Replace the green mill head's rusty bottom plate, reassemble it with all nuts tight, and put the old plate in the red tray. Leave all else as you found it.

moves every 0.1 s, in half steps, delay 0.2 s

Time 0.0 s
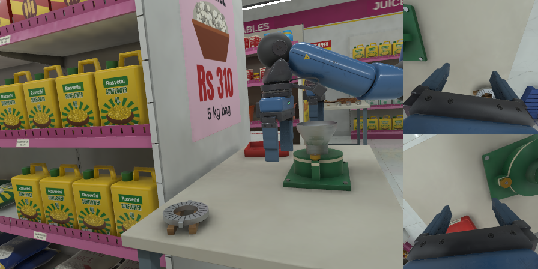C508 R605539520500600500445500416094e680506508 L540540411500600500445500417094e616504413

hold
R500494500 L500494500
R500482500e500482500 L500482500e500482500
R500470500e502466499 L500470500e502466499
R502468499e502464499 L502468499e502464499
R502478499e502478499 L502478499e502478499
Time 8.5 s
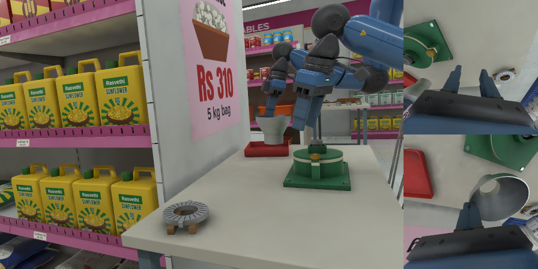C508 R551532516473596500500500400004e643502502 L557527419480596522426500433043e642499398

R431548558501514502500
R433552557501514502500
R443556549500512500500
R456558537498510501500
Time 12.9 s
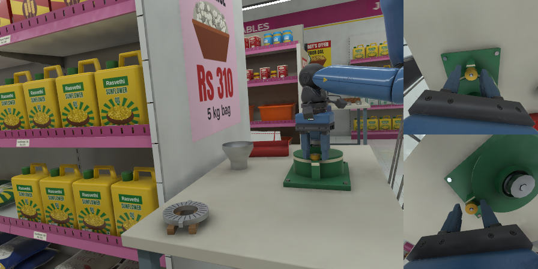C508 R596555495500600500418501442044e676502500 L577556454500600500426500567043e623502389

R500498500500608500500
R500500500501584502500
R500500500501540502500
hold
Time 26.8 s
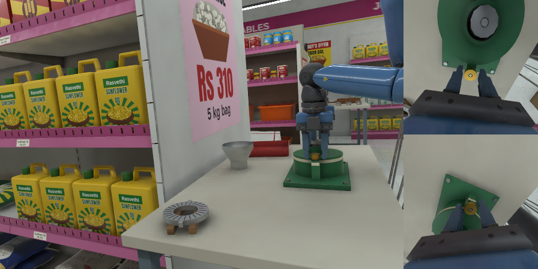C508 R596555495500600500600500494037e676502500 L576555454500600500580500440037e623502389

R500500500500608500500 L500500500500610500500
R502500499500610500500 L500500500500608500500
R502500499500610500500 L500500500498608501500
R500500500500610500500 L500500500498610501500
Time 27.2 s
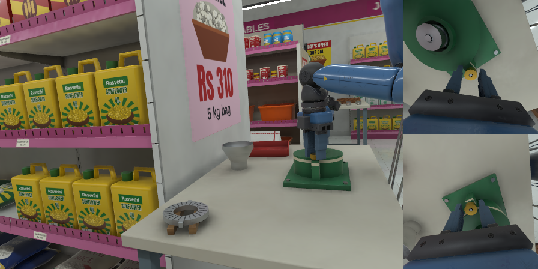C508 R596555495500600500563500422037e676502500 L576555454500600500509500400037e623502389

R500498500500610500500 L500500500500610500500
R500498500500608500500 L500498500499610498500
R500500500500608500500 L500498500500610500500
R500500500500610500500 L500500500500608500500
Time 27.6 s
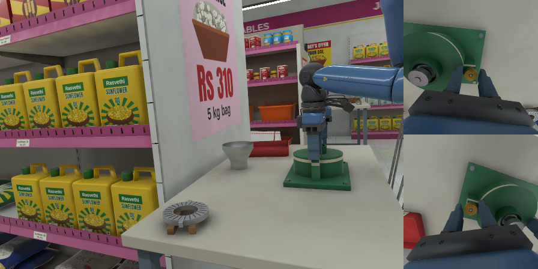C508 R596555495500600500474500403037e676502500 L576555454500600500425500434037e623502389

R500500500498610501500 L502500499500608500500
R500500500498610501500 L500500500500610500500
R500500500500610500500 L500500500500610500500
R500500500500608500500 L500500500500610500500
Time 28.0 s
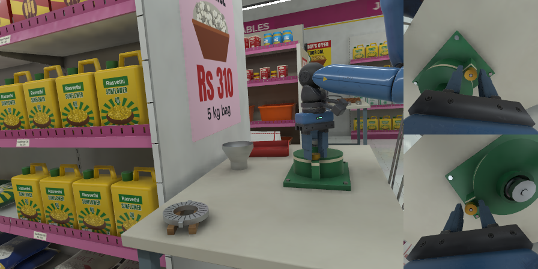C508 R596555495500600500416500446037e676502500 L576555454500600500400500501037e623502389

R500500500500608500500 L500500500500608500500
R500500500500610500500 L500500500500608500500
R500498500500610500500 L500498500500610500500
R500498500500608500500 L500498500500610500500
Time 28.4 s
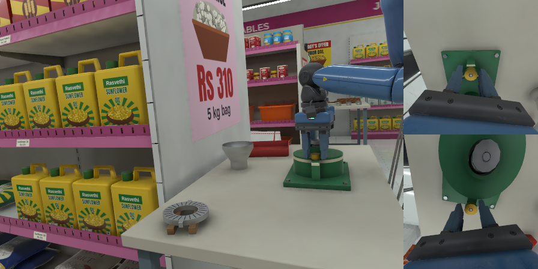C508 R596555495500600500403500526037e675502500 L576555454500600500434500575037e623502389

R500500500500608500500 L500500500500610500500
R500500500500602500500 L500500500500602500500
R500500500500564500500 L500500500500562500500
L500500500500522500500
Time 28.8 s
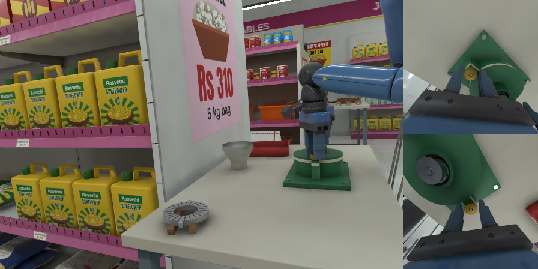C508 R596555495500600500454500589037e675502500 L576555454500600500511500599037e623502389

hold
hold
R500500500500500500477 L500498500500498500477
hold
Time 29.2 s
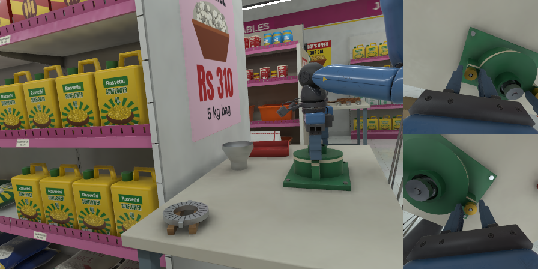C508 R596555495500600500471500596037e675502500 L576555454500600500530500596037e623502389

hold
hold
hold
R500498500
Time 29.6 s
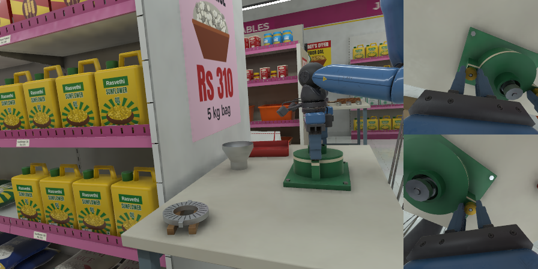C508 R596555495500600500471500596025e675502500 L576555454500600500529500596025e623502389

R500498500501492502500 L500500500500492500500
R500498500500454500500 L500500500500454500500
R500498500500412500500 L500500500500412500500
R500498500500394500500 L500500500500394500500
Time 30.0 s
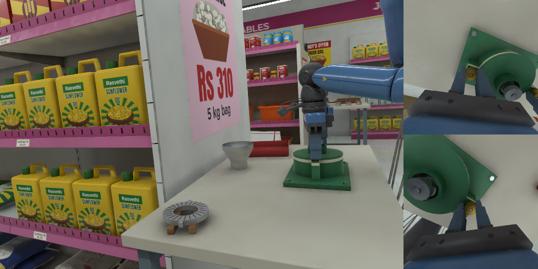C508 R596555495500600500457500590025e675502500 L576555454500600500514500599025e623502389

R500498500500392500500 L500500500500392500500
R500498500500392500500 L500500500501392502500
R500498500500390500500 L500500500500390500500
R500498500500390500500 L500500500500390500500
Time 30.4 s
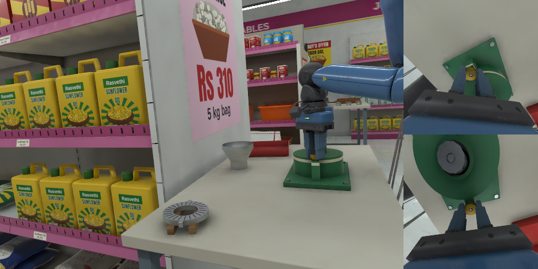C508 R596555495500600500405500530025e675502500 L576555454500600500437500578025e623502389

R500498500500390500500 L500500500500390500500
R500498500500390500500 L500500500500390500500
R500498500500390500500 L500500500500392500500
R500498500500392500500 L500500500500392500500
